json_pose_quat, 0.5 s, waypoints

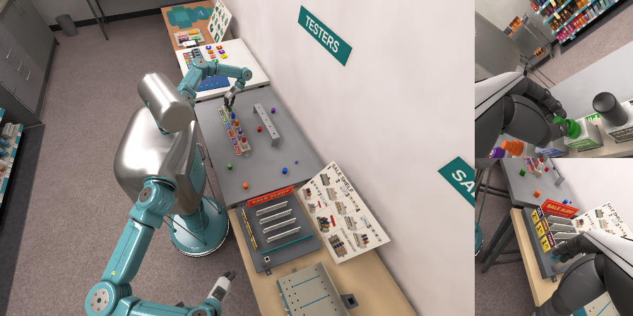R 280 -485 187, 0 0 -100, 51 86 0, 96, tips 15 -12 123, 24 105 124, 4 106 125. L 249 555 122, -5 -6 -100, 75 65 -8, 4, tips 15 -38 124, 24 -57 125, 6 -56 124. Base. Camera 355 -535 1114, -4 56 -83, 100 4 -2
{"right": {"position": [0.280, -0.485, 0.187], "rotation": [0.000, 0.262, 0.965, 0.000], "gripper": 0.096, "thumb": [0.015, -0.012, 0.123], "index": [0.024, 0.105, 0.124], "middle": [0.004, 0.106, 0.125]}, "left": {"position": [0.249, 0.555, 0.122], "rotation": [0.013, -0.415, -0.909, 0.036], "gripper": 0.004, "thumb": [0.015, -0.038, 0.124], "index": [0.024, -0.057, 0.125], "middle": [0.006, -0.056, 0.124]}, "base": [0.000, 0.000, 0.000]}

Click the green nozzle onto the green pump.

{"right": {"position": [0.281, -0.484, 0.188], "index": [0.023, 0.106, 0.124]}, "left": {"position": [0.249, 0.555, 0.112], "rotation": [0.019, -0.415, -0.908, 0.051], "gripper": 0.000, "thumb": [0.018, -0.060, 0.115], "index": [0.021, -0.043, 0.121], "middle": [0.006, -0.048, 0.121]}, "base": [-0.001, 0.000, 0.000]}
